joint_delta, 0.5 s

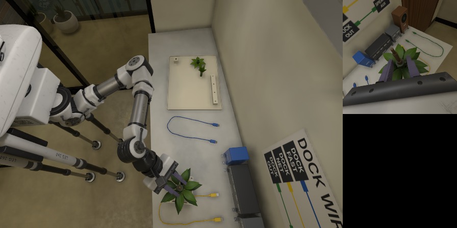R joints -28 103 72 119 110 73 -59, 698 -324 277, 58 -45 -68, -62 -79 0, 35. Torso joints 592. Base. Camera 704 -344 906, -3 43 -90, 100 -4 -5

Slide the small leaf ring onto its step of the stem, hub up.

R475513467525472520493501 B500500500
